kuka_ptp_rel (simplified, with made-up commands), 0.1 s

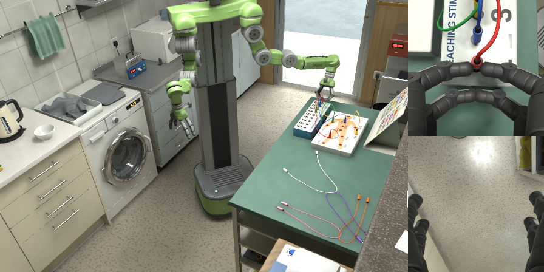R joints 26 -37 96 54 116 155 60, 397 -342 1007, -2 3 -100, 87 48 0, 126, tips 18 -74 147, 18 74 147, -18 74 147, -18 -74 147. L joints 83 20 43 21 72 -132 8, 235 619 873, 35 -39 -85, -75 -66 0, 6, tips 19 11 130, 18 -11 130, -18 -6 130, -18 6 130. Torso joints 773. Base. Camera 2030 -581 2111, -80 17 -57, 27 96 -9

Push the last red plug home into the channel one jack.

L: PTP_REL {A1 -0.26, A2 -0.50, A3 -0.12, A4 0.98, A5 -1.25, A6 0.75, A7 -0.31}
L: GRIP(0.0)
L: SET_thumb({thumb_x 0.0, thumb_y -1.1, thumb_z -1.0})
L: SET_index({index_x 0.0, index_y 1.0, index_z -1.8})
L: SET_middle({middle_x 0.0, middle_y 1.6, middle_z -1.0})
L: SET_ring({ring_x 0.0, ring_y -1.2, ring_z -1.0})
